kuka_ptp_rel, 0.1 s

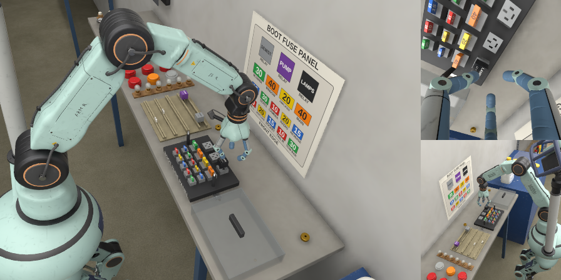R joints 6 26 94 1 52 -5, 510 -50 980, 1 0 -100, 100 -2 1, 47, tips 0 -31 146, 27 16 147, -27 16 147. Torso joints 278. Base. Camera 61 -675 1753, 37 63 -69, 89 -44 7

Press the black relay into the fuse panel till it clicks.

PTP_REL {A1 -0.02, A2 0.32, A3 -0.20, A4 0.00, A5 -0.11, A6 0.02}
GRIP(46.9)
